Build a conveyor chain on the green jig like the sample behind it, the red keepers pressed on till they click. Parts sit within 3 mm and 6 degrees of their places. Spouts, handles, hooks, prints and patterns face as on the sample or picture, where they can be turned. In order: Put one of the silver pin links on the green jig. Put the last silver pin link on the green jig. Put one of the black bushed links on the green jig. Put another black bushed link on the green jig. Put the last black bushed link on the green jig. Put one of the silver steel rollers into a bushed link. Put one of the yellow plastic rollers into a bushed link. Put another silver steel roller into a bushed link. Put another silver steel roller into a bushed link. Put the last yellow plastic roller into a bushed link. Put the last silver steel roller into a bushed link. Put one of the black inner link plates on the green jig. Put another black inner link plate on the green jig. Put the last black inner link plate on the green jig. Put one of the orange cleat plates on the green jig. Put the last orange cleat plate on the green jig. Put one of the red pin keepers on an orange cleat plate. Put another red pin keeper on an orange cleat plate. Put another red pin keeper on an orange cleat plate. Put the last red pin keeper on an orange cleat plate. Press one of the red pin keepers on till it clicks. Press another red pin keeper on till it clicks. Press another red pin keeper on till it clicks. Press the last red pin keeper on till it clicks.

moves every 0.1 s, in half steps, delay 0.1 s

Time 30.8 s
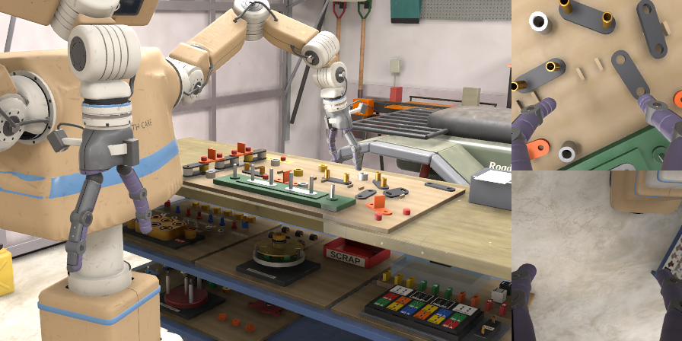C515 R456575442500600500542500591126t500426646i500574647e402487440 L568599663525596510535500406089t500553646i500447647e501508664

L584518552501536490500
L579518549501534490500
L570516544503530490500
L549510531502522492500
L528506517500514494500
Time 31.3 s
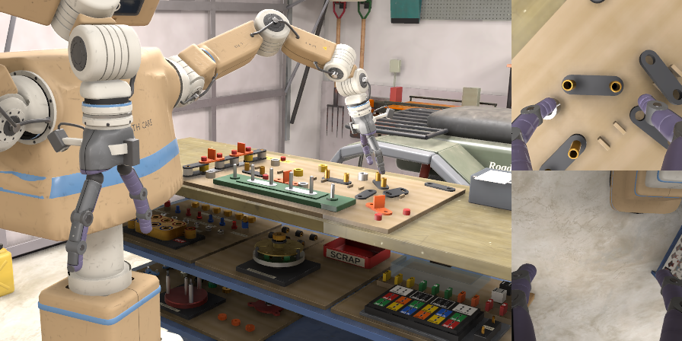C515 R457575442500600500542500591126t500426646i500574647e402487440 L588604674532595503508500400089t500553646i500447647e512517659

L513502506
L502498501501502498500
hold
hold
L496504499
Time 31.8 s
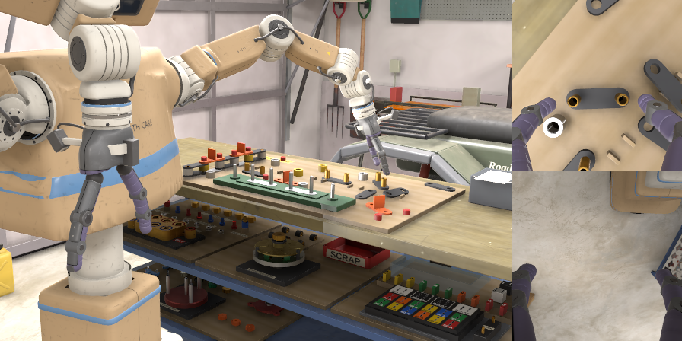C515 R456575442500600500542500591126t500426646i500574647e402487440 L590605675534594502505500400089t500553646i500447647e513519659

L498512499
L498522499
L496526499t500491500i500505500
L496522499
L496516499t500493500i500505500
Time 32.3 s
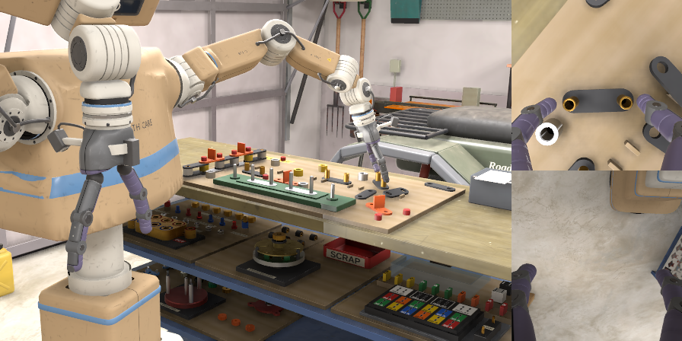C515 R456575442500600500542500591126t500426646i500574647e402487440 L590611675534594502505500400080t500547646i500450647e514522659

Lt500504500i500505500
Li500505500
Li500505500
Lt500497500i500505500
Lt500491500i500510500
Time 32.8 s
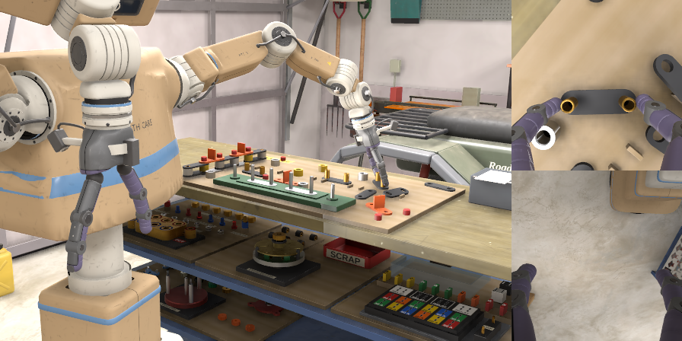C515 R456575442500600500542500591126t500426646i500574647e402487440 L590612675534594502505500400078t500550646i500456647e514523659

Lt500488500i500514499
L498494499
L496482499t500490499i500514498
L494466498t500490499
L490444492501498498500i500515498
L480426483500492500500
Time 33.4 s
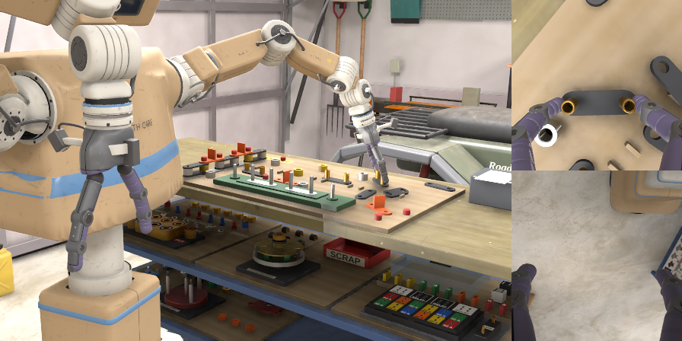C515 R456575442500600500542500591126t500426646i500574647e402487440 L589608675534594502505500400072t500546646i500457647e512519659

L464422467500482500500
L448432452500474500500
L438456440499468502500
L430476431499464502500
L427490428499462502500e478478503
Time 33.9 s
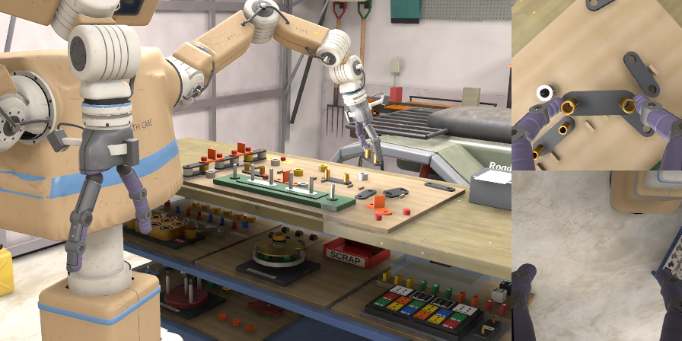C515 R456575442500600500542500591126t500426646i500574647e402487440 L578593664534594509526500403072t500546646i500457647e502505662

L425494427499462502500
L429496428499464502500
L427498426499462502500
L427498428499462502500
L428498430499462502500
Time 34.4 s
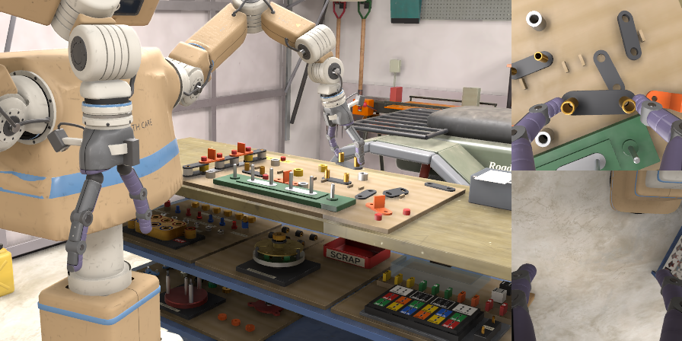C515 R456575442500600500542500591126t500426646i500574647e402487440 L559592646529594520557500418072t500546646i500457647e500499658

L433502434499466502500
L439506442499470502500e527494462
L455508458497478501500e525504474
L473508474497486501500e518502483
hold
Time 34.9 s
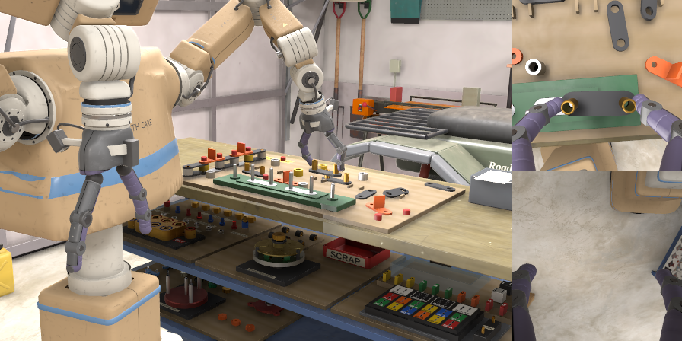C515 R456575442500600500542500591126t500426646i500574647e402486440 L545594632523594526576500435072t500546646i500458647e505496649

L493500496499498502500
hold
hold
L499498502497500501500
L501500504497498503500
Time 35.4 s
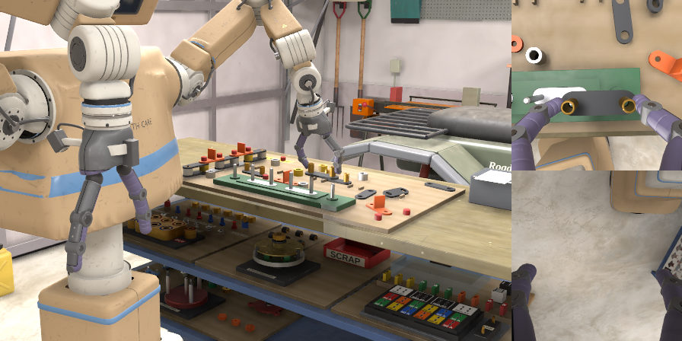C515 R456575442500600500542500591126t500426646i500574647e402486440 L544595631522594526577500437072t500546646i500458647e505497649

L501502504
L499504502
L497510501
L496518501
L496520501
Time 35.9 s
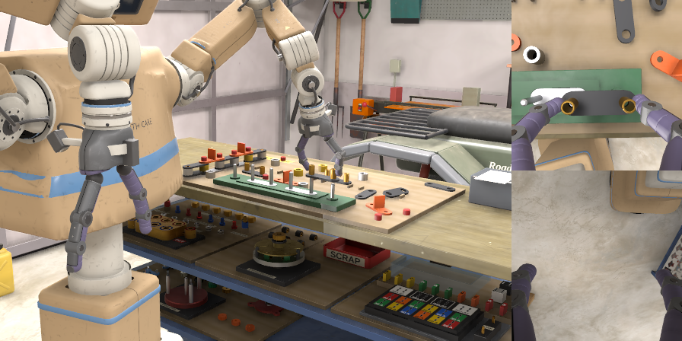C515 R456575442500600500542500591126t500426646i500574647e402486440 L544597631520595525578501437072t500546646i500458647e507498649

L498520499
L498522499
L498522499
L498520499
L496518499
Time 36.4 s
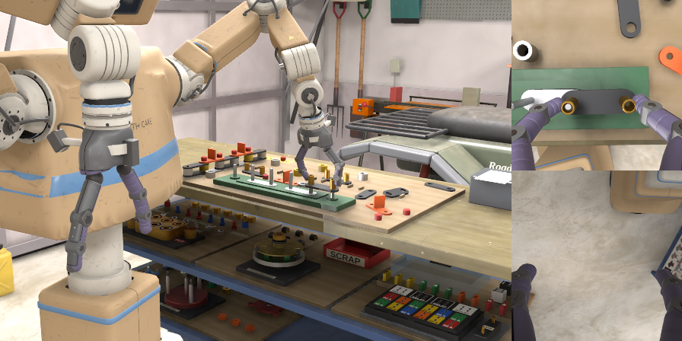C515 R456575442500600500542500591126t500426646i500574647e402486440 L544604631520595526578501437072t500546646i500458647e510502648

L496512499
L496508499
L498502499
hold
hold
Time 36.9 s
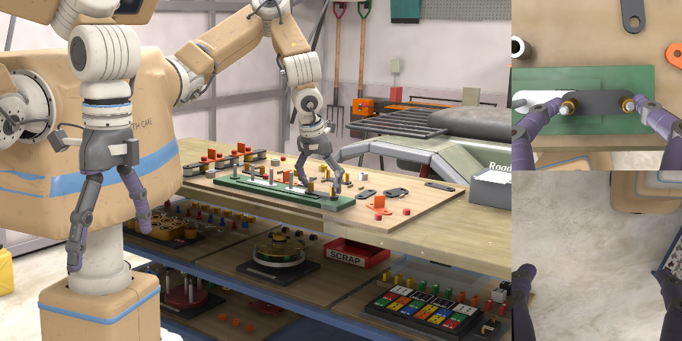C515 R456575442500600500542500591126t500426646i500574647e402486440 L544607631520595526578500438072t500546646i500457647e512503648

Lt500493500i500510499
Lt500498500i500504500
Lt500501500i500499500
L496494501t500503500i500497500
L497482501t500505500i500495500
L497470501t500502500i500497500
L499462508t500505500i500493500
L505458523497500501500t500503500i500494500
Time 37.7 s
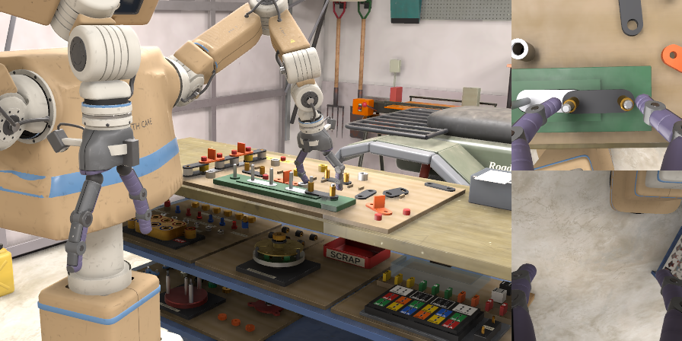C515 R456575442500600500542500591126t500426646i500574647e402486440 L544602632520595525578500437083t500551646i500452647e509501649

L512468546494500504500
L520486568491500508500
L524496588489500509500
L527498597486502510500
L529502600486502510500
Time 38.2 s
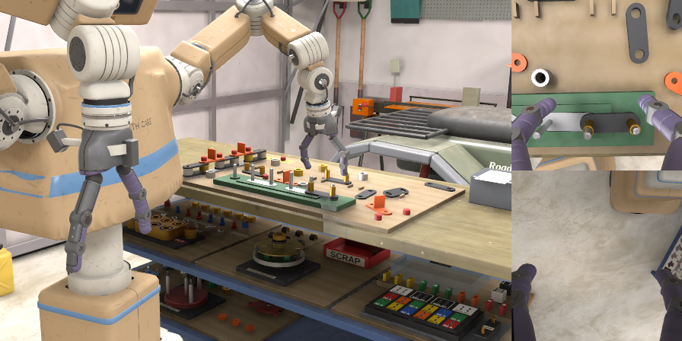C515 R456575442500600500542500591126t500426646i500574647e402486440 L550598650513598516578500437090t500554646i500447647e499506665

L528506602489502509500
L528512602489502509500
L527516597489500509500
L525516592491500510500
L522514581491502508500
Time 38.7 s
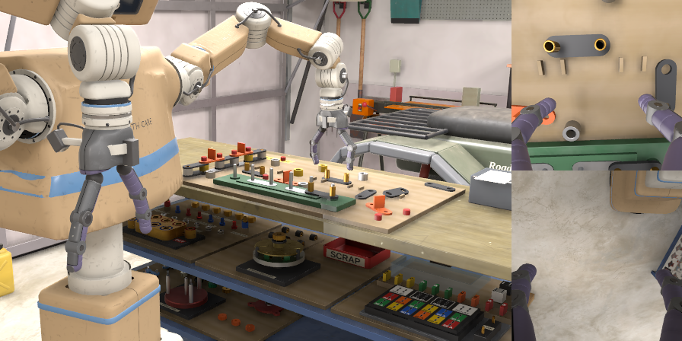C515 R456575442500600500542500591126t500426646i500574647e402486440 L557602673504600504577500436090t500554646i500447647e503513666

L516510560494502504500
L511504537497500501500
L505498516
L499496504
hold
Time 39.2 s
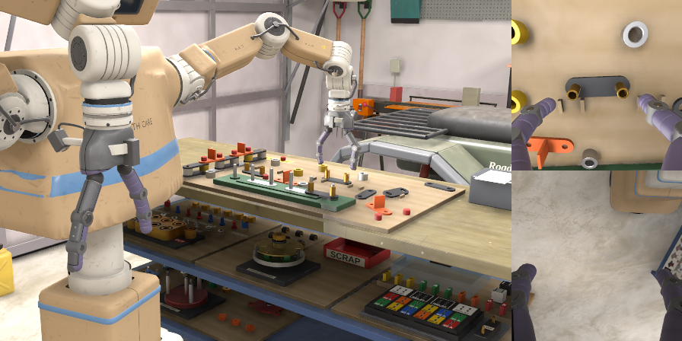C515 R456575442500600500542500591126t500426646i500574647e402486440 L561605685500600500577500436090t500554646i500447647e510517662

L496496499500500500500
hold
hold
L498504499
L496512499
